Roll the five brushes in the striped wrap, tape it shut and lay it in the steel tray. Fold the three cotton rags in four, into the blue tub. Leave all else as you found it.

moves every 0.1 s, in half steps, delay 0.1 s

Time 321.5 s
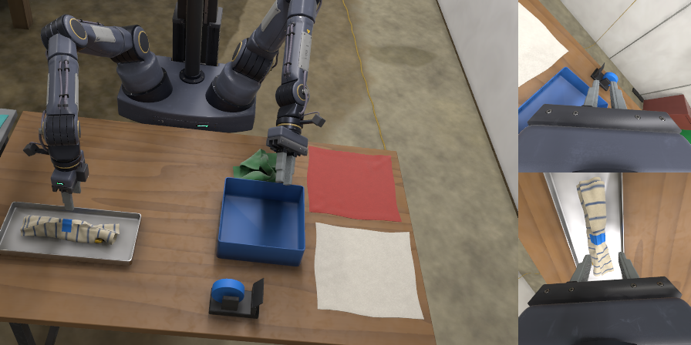C547 R409784478500600495507505600050e394715557 L547755483504556417432441457020e548684601

L586564629545444516500
L561562640548450519500
L537556642548458519500
L514550640547464521500
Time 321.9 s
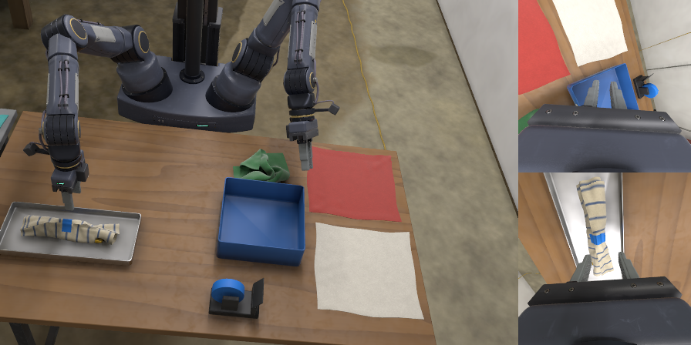C547 R409784478500600495507505600050e394715557 L561768512521582446463456418020e550682613

L499544635545468522500
L485534628544474523500
L478524613537480521500
L473516601534482521500
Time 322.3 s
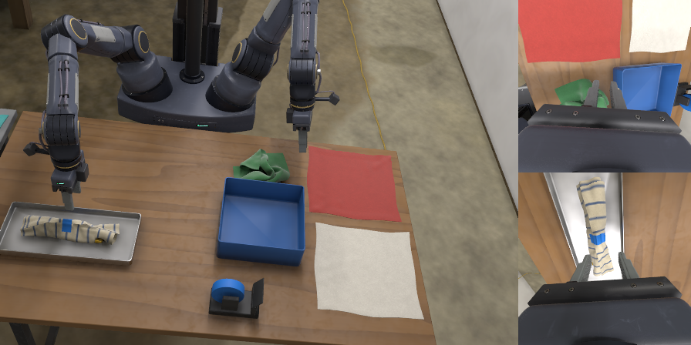C547 R409784478500600495507505600050e394715557 L559776540514597478486480403020e550682622

L472510584528486518500
L473506570524490516500
L477502554519494513500
L483500541513494510500
